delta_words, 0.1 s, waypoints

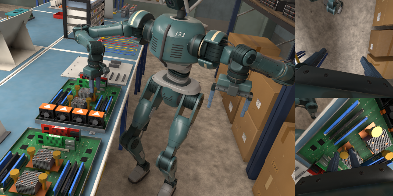R -186 605 1078, 0 100 0, -52 0 -85, 31. L 345 461 773, 0 100 0, 94 0 -34, 110. Base. Camera 679, 6 50 86, 99 -12 0

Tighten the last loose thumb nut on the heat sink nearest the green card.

R left 1 ccw 28 L right 0 tipaway 0 B501500500
